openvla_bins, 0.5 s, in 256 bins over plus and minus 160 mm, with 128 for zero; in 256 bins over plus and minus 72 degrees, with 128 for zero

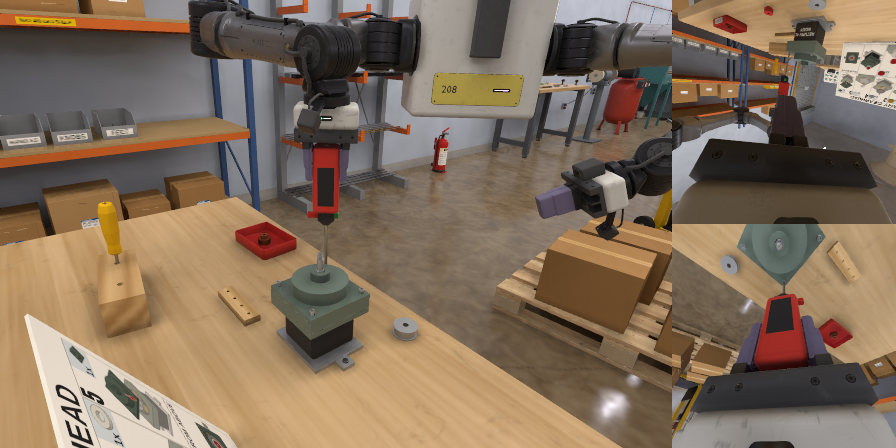R -15 -85 636, -2 91 41, -100 -3 1, 42. L 356 -31 673, -92 35 20, -5 40 -92, 0. Base. Camera 467, 2 -91 -41

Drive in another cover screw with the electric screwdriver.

128 122 126 128 126 127 86 128 128 128 128 128 128 1 128 128 128
